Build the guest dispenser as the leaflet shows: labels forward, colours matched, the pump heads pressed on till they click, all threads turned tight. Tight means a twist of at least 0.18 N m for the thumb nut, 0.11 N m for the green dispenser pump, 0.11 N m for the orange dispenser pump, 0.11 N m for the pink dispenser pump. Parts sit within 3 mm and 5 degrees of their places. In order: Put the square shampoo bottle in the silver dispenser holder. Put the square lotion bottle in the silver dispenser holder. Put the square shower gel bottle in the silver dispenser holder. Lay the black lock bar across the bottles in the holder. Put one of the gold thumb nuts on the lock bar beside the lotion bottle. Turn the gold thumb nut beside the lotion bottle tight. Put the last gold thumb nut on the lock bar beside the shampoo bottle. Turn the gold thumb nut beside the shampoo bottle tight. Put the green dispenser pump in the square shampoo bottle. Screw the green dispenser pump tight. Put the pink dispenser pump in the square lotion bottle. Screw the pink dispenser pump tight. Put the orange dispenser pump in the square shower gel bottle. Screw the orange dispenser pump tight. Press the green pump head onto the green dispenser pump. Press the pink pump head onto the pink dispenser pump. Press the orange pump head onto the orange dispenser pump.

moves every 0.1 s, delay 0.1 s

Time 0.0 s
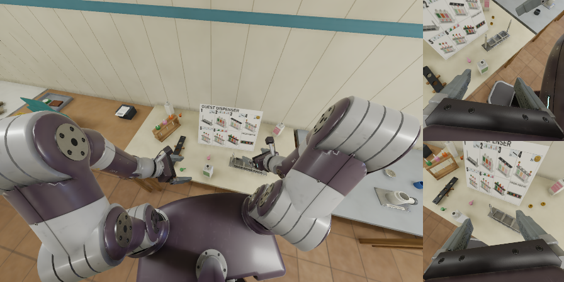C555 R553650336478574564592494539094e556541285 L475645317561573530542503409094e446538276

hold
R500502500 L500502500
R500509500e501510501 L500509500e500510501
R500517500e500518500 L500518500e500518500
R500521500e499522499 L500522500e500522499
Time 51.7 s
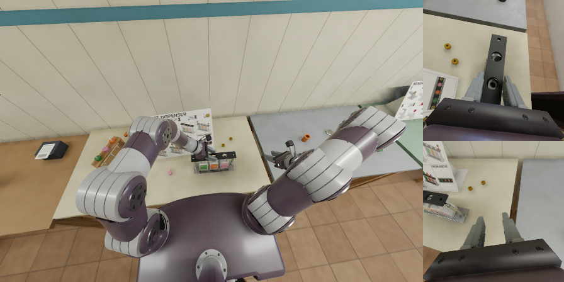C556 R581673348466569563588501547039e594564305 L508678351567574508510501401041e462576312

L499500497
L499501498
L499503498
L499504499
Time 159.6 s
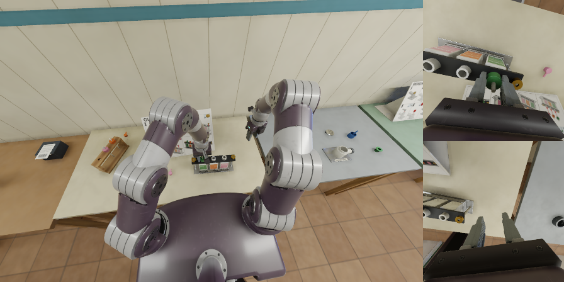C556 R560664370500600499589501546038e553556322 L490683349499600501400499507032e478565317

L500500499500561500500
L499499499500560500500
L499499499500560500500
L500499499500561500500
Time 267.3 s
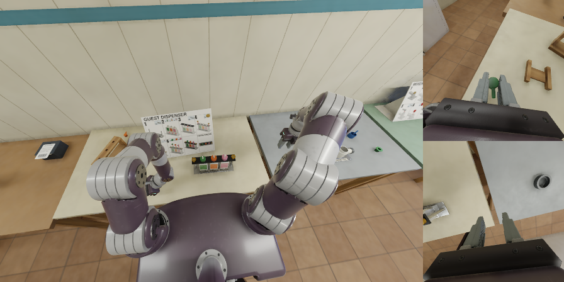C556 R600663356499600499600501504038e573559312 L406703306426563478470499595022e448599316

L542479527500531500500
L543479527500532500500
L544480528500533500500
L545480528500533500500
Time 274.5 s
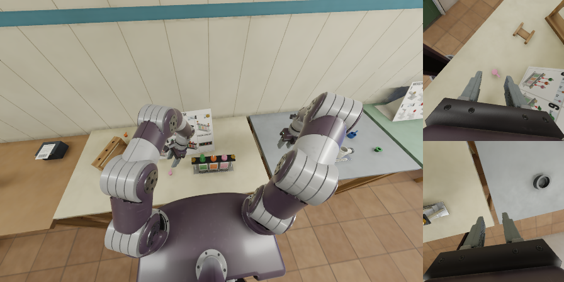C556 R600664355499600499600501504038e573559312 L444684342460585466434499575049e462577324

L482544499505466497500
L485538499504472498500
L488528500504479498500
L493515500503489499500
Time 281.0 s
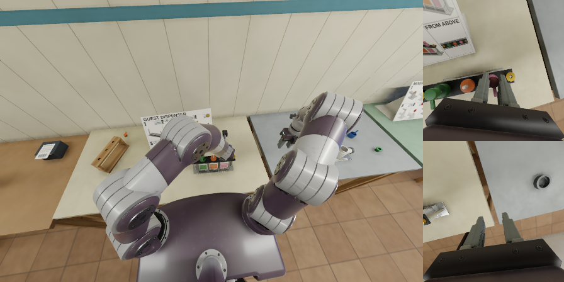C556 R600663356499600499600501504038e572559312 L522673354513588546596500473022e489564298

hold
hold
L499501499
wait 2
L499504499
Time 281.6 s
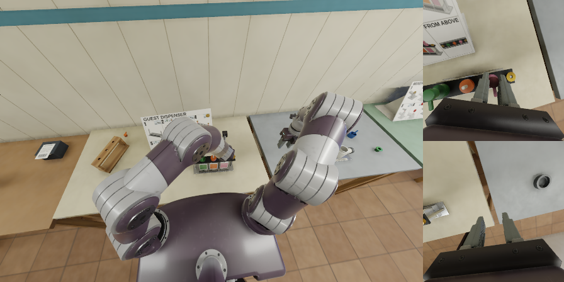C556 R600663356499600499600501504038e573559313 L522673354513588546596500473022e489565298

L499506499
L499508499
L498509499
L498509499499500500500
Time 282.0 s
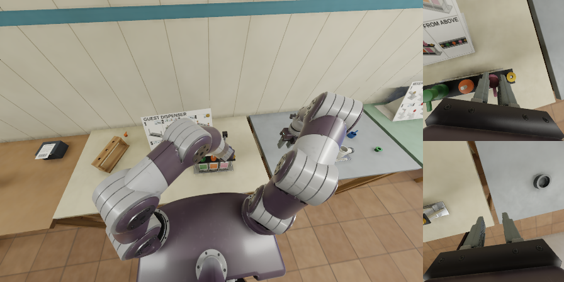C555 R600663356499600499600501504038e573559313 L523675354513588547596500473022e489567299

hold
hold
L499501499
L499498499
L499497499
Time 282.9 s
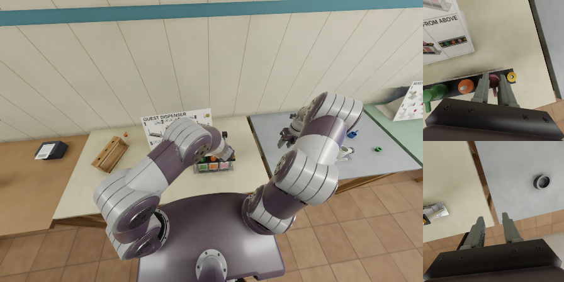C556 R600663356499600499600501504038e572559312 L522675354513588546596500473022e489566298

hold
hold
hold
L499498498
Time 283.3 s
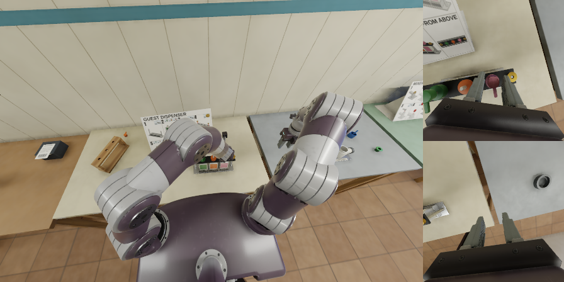C556 R600663356499600499600501504038e572559312 L522676354513588545596500473038e489567299

L498491495
L497482493
L497474491
L497470491
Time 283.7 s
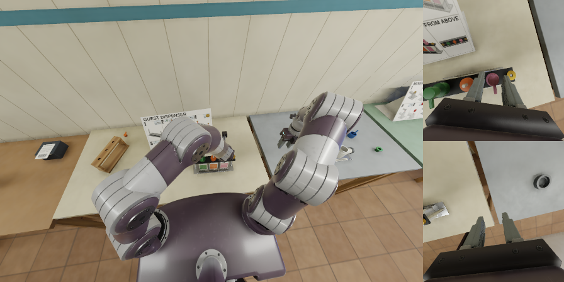C556 R600663356499600499600501504038e572559312 L522670352513588546596500473038e488561296

L497472494
L498477497
L499487499
hold
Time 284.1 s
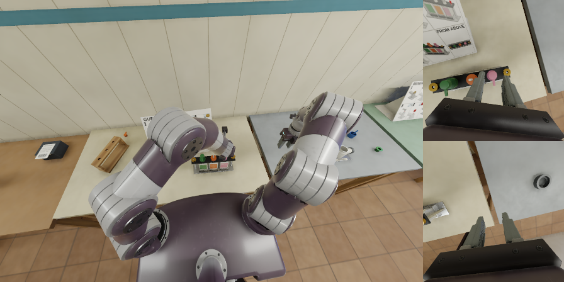C556 R600663356499600499600501504038e573559313 L521660350513588546596500473038e486553294

hold
hold
B500501499
B501506493
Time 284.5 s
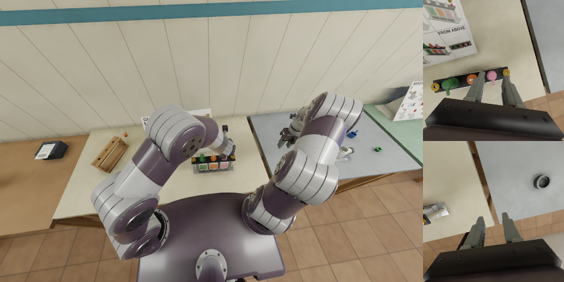C556 R600663356499600499600501504038e572559312 L521660350513588545596500473038e486553294

B502517482
L497499498 B504529468
B506541455
B508550445
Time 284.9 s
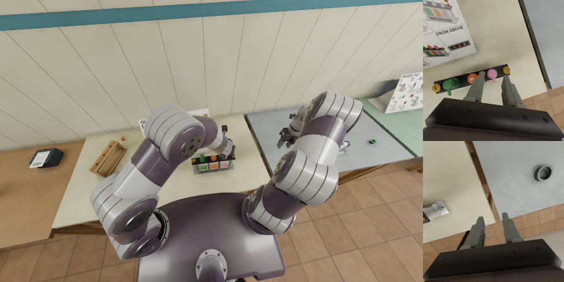C556 R598663356498600499600502504038e570559312 L520660350513588545596500473038e484552294

B510558437
B511563432
B512565429
B512565429
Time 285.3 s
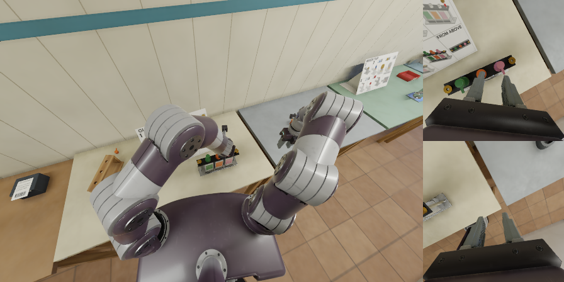C555 R600663356499600499600501504038e572559313 L521659350513588546596500473038e486553294

B511562431
B510557437
B508549446
B506540456
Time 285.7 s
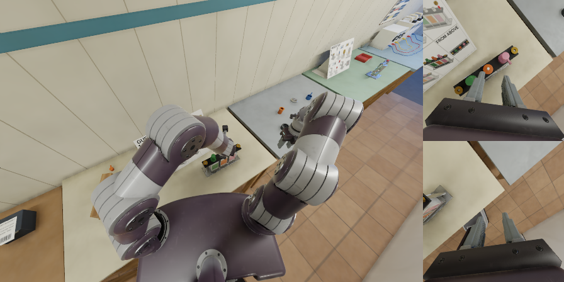C555 R601663356499600499600501504038e574559313 L522659350513588546596500473038e488553294

B504528469
B502516482
hold
R503500499500500500500
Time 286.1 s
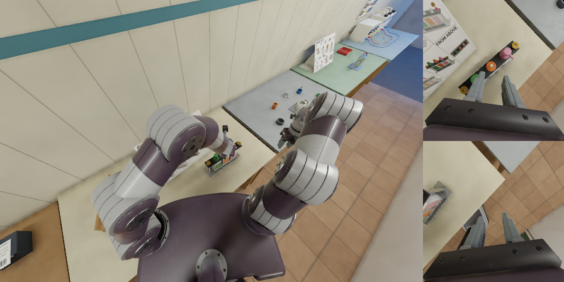C556 R601663356499600499600501504038e574559313 L522660350513588545596499473038e488553294

hold
hold
hold
hold
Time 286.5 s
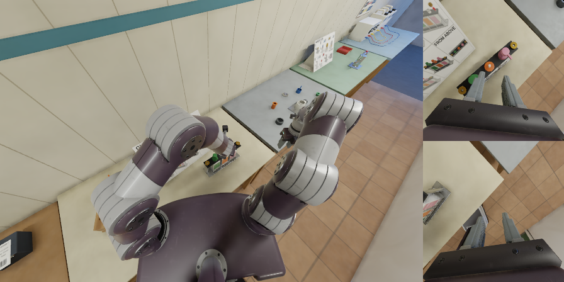C556 R600663356499600499600501504038e572559312 L521660350513588545596500473038e486553294

hold
hold
L488497494499493500500
L474494488499486500505
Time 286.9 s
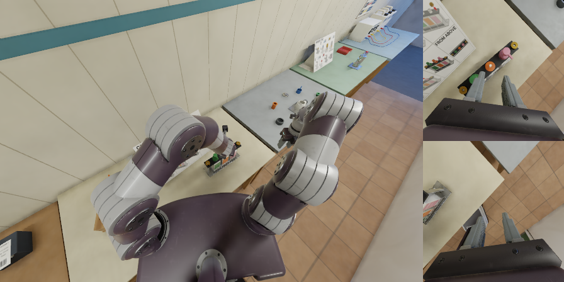C556 R600663356499600499600501504038e572559312 L519659349511588545597500477038e485552293

L460490482498479500500
L452488478498474500506
L448488476497471501500
L447489475497469501500
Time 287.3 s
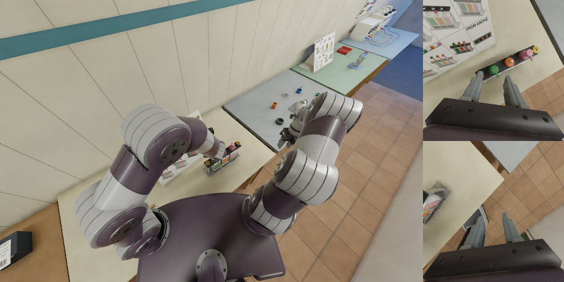C556 R600663356499600499600501504038e573559313 L501655341496590544599498512046e478546287

L447489476496468500500
L446490477496467500504
L445492479496465499500
L445493481497462499500
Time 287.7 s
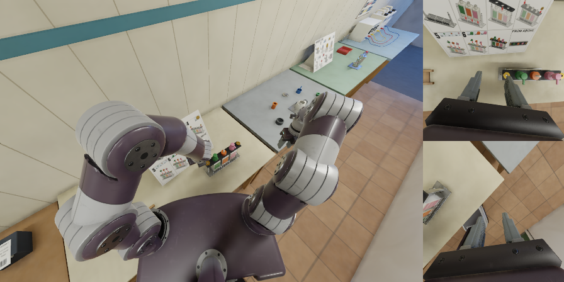C556 R600663356499600499600501504038e573559313 L479651332480592533583498556050e469540282

L447495485497461499500
L450497488497461498500
L453499490497461497500
L454499491498461498500
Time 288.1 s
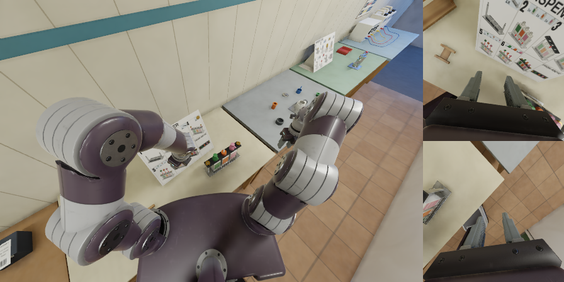C556 R600663356499600499600501504038e573559313 L458650327471595514540499592050e462538283

L455499492499461498500
L456499493500461497500
L456499493500461497500
L456499493500461497500
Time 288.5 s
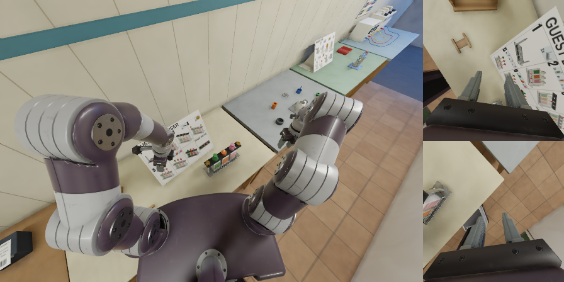C556 R600663356499600499600501504038e573559313 L442650324472596498491499600050e456538285

L457499494501461498500
L457499495502461498500
L457500495502461498500
L457499495502461498500
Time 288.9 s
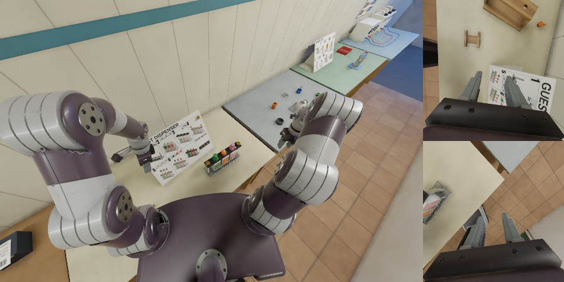C556 R600663356499600499600501504038e573559313 L422650322484598485433500574050e443540289

L457499495503461499500
L457500496503461500500
L456503497504462500500
L455506498504462500500
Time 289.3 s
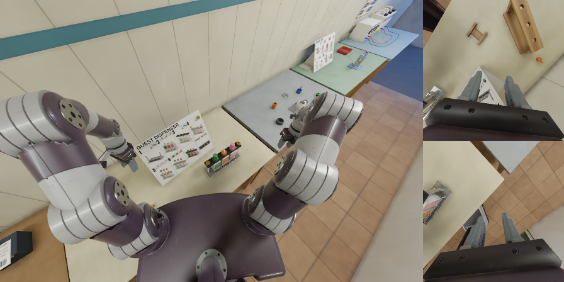C556 R600663356499600499600501504038e573559313 L404651321496599484404500527050e432543291

L453513500504462501500
L452520502503464501500
L455527503503469501500
L458533505503473502500
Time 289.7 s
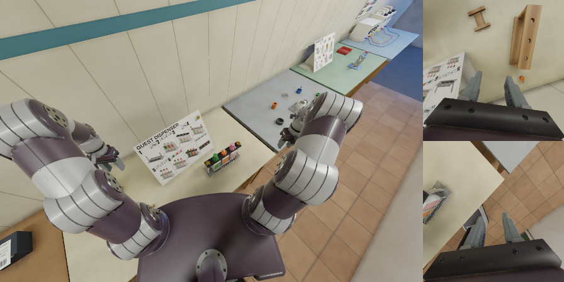C556 R600663356499600499600501504038e573559313 L385659321504599488403501476050e417552295

L461537506502477502500
L462538506502480502500
L463539507502481503500
L463540507502480503500
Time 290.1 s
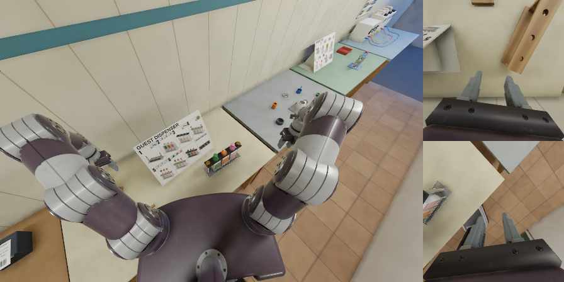C556 R600663356499600499600501504038e573559312 L369675324505600492415500447050e403567300

L463540506502480503500
L463539506503480503500
L463539507503481503500
L465538507502482503500
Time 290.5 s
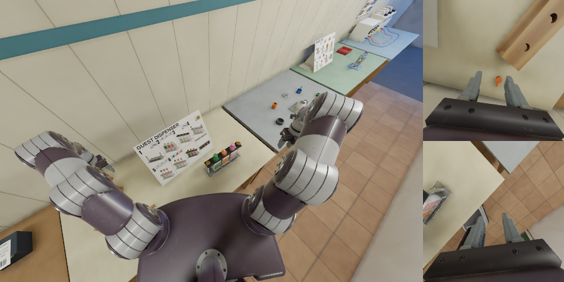C556 R600663356499600499600501504038e573559312 L356690327505600495431500428050e394581301

L470532505501484503500
L477524504501487503500
L487513502
L495504500501498501500
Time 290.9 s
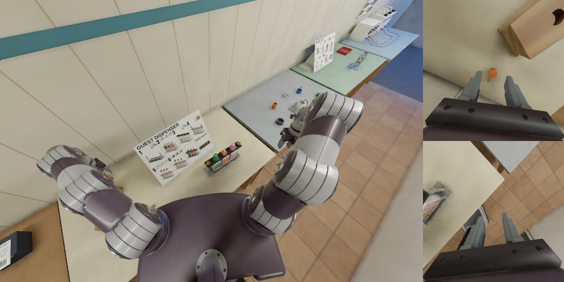C556 R601663356499600499600501504038e574559312 L345703329504600497448499415050e388602302

hold
hold
hold
hold
L501499499
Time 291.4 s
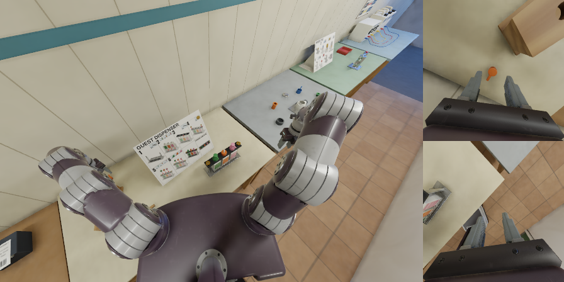C556 R600663356499600499600501504038e573559312 L344703329503600497448499415050e387602302

L502499499
hold
L501498500
hold
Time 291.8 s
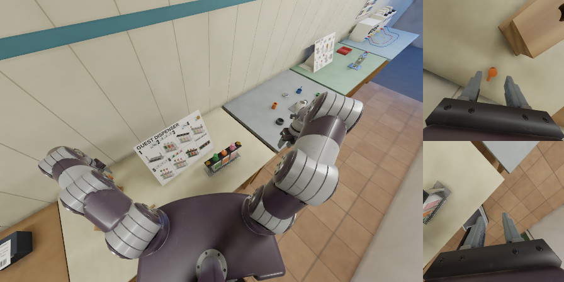C556 R600663356499600499600501504038e573559312 L344703329503600497448499415050e387602302

hold
L501509499
L501519499
L501522499501500500500
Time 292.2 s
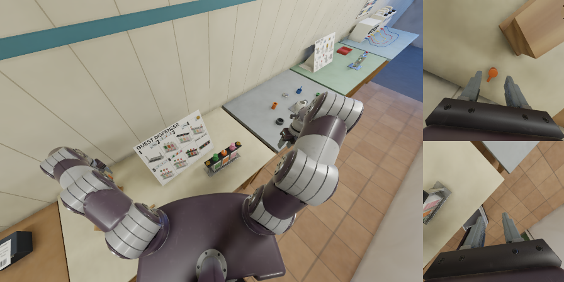C556 R600663356499600499600501504038e573559313 L344707330503600497448499415050e387605302

L500519500
L500516499
L501512499
L501506499
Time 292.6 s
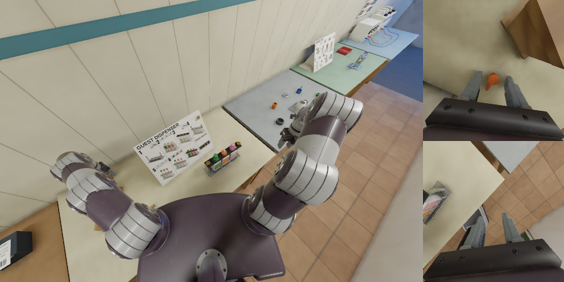C556 R601663356499600499600501504038e574559312 L344714329503600498448500415050e387612302

hold
hold
L500498500500500501460
L500499500500500501460
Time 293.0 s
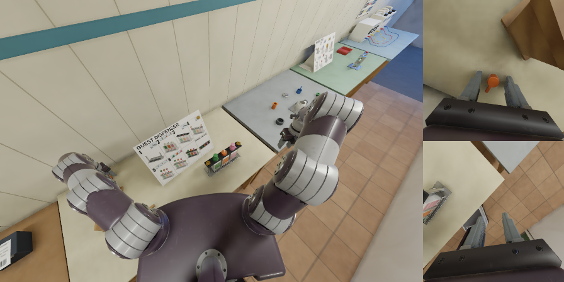C556 R600663356499600499600501504038e573559312 L344715330503600498448500415050e387613302

L501499499500500500460
L501499499500500500490
L501498499500500500490
L501492499500500500490
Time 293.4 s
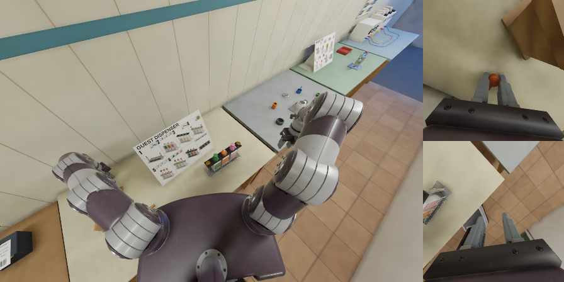C556 R600663356499600499600501504038e573559312 L344715330503600498448500415022e387612302

L500485499
L500481499
L501482499
L501488499
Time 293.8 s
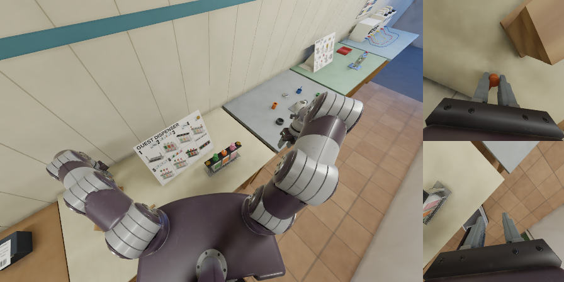C556 R600663356499600499600501504038e573559312 L344709330502600498448500415022e387608302

hold
hold
hold
hold
hold
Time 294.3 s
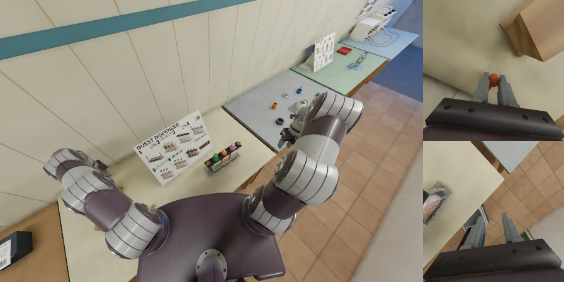C556 R601663356499600499600501504038e573559312 L344707330503600498448500415022e387605302

L506487498500501500500
L512474496500503500500
L518462495500505500500
L523454493500506499500
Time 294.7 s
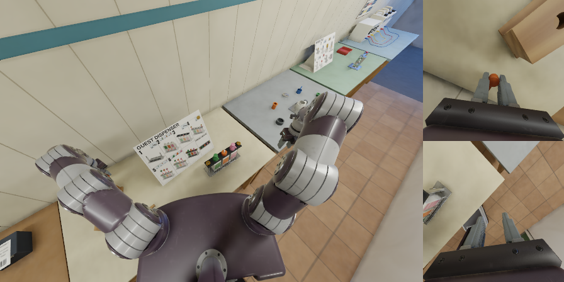C556 R601663356499600499600501504038e574559312 L348698329502600498445500417022e390594301

L525449493500507499500
L525449493499507499500
L524450493499507499500
L524449493499507499500
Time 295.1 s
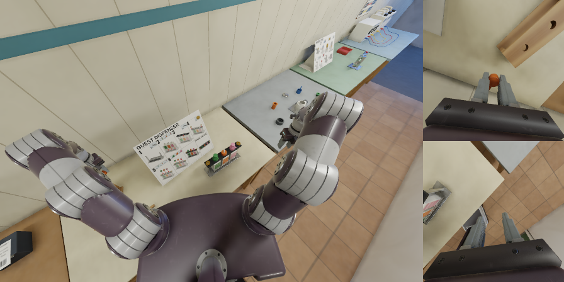C556 R600663356499600499600501504038e573559312 L358677326501600498436499423022e398572298

L524450492499507499500
L525450492499507498500
L527450493500509498500
L529452494500511499500
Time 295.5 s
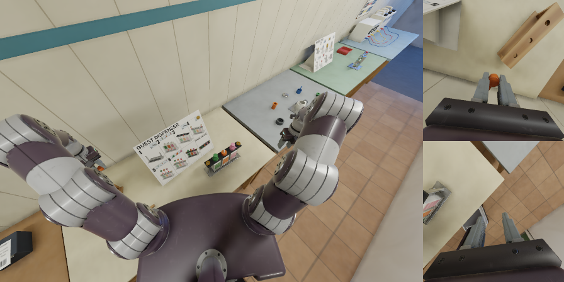C556 R600663356499600499600501504038e573559312 L369656324502600498428500430022e410555292

L536459496499515499500
L543466499499521499500
L549477502499527499500
L552487504500530499500
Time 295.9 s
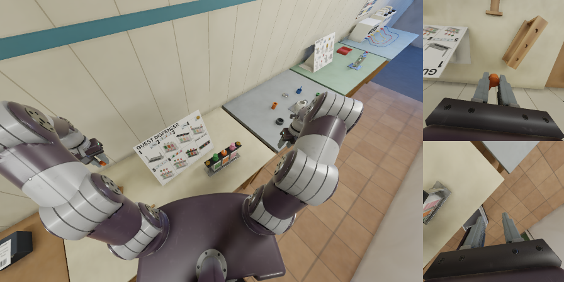C556 R600663356499600499600501504038e573559313 L386642324500600497411499454022e424543287

L554494505500532499500
L555497506500533499500
L555499507500534499500
L555499507500534499500
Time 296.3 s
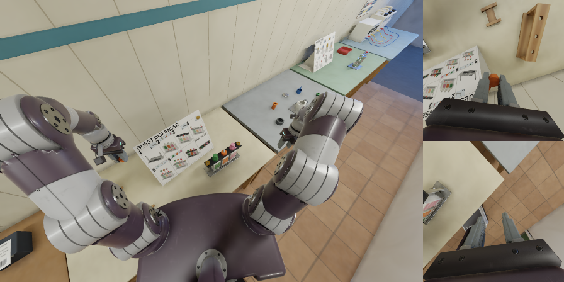C556 R600663356499600499600501504038e573559313 L406641326498600496400498494022e434540285

L554499507500534499500
L554500506500534498500
L555500507500534498500
L555500507500534499500
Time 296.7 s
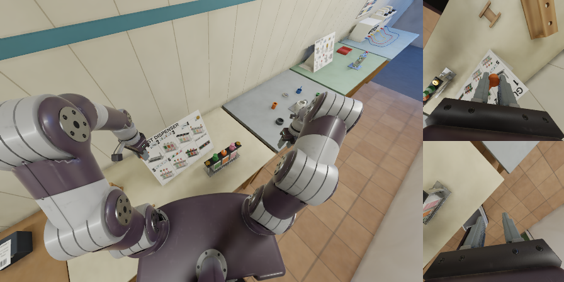C556 R600663356499600499600501504038e573559313 L429641330497600497409498542022e444537283

L554499507500534499500
L554499507500534498500
L554500507500534498500
L554500507500534499500
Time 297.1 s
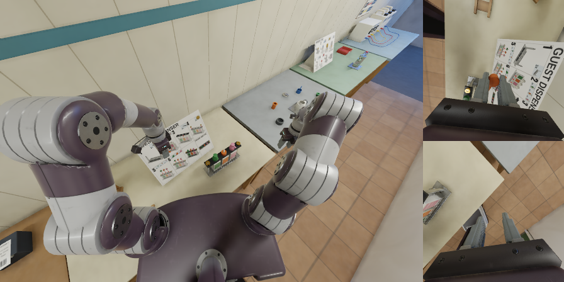C556 R600663356499600499600501504038e573559313 L452641334495600498440498580022e452537283

L555500508500534499500
L555500508500534499500
L555501508500533498500
L554503509500532498500
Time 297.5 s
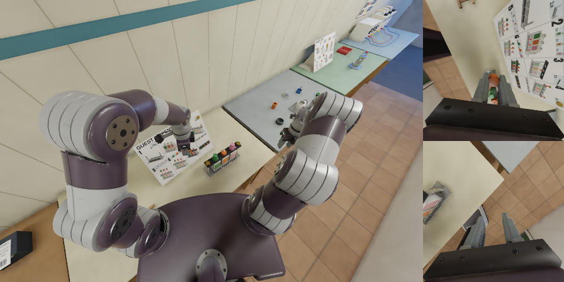C556 R600663356499600499600501504038e573559313 L478641338494600500491499600022e463540288

L552508512500530499500
L549515515500528499500
L546522518500524498500
L542527520501519498500
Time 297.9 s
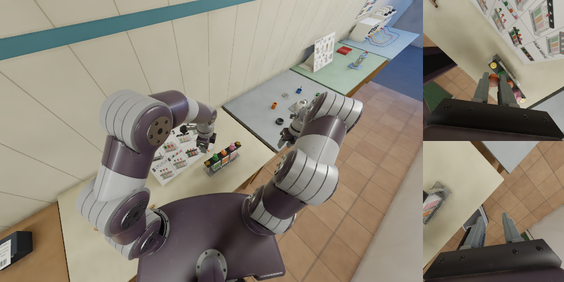C556 R600663356499600499600501504038e572559313 L499647345495600501531500595022e475547297

L538532522501516499500
L535535523501514499500
L534535523501512499500
L531534521501511499500
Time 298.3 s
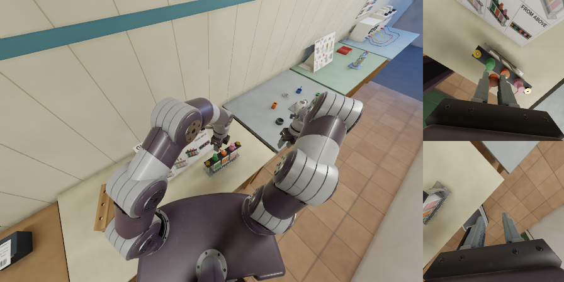C556 R600663356499600499600501504038e572559312 L514662355495600502550501587022e487562308

L523530515501508499500
L512525508501505498500
L504514503
L501504500501501499500
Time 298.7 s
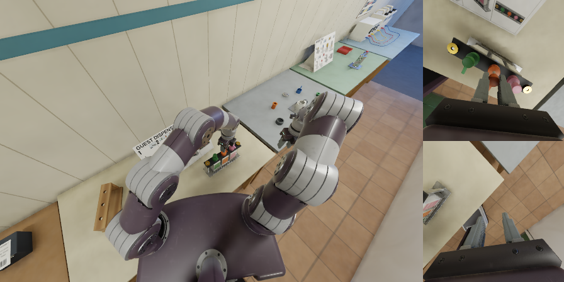C556 R600663355499600499600501504038e572559312 L521672359496600503557500582022e491572313

hold
hold
hold
hold
